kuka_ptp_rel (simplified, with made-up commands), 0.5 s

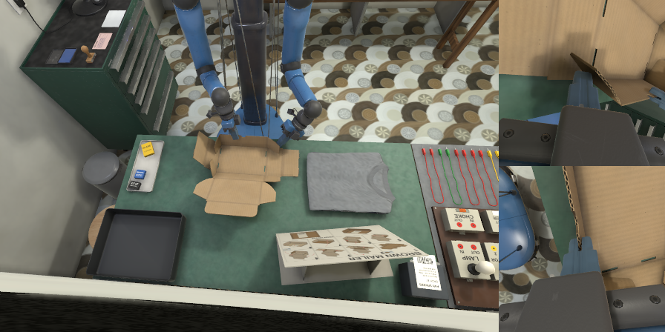R joints -25 -2 121 5 -103 -63, 419 -34 64, 22 20 -95, 98 -2 22, 3. L joints 17 -9 115 42 -92 -3, 441 169 43, 35 -59 -72, -1 -78 63, 0. Torso joints 653. Base. Camera 1070 141 1088, -44 -9 -90, -8 100 -6

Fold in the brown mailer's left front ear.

R: PTP_REL {A1 0.00, A2 0.03, A3 -0.05, A4 0.00, A5 0.00, A6 0.00}
R: GRIP(0.0)
L: PTP_REL {A1 -7.69, A2 4.28, A3 -3.59, A4 -0.36, A5 2.86, A6 6.37}
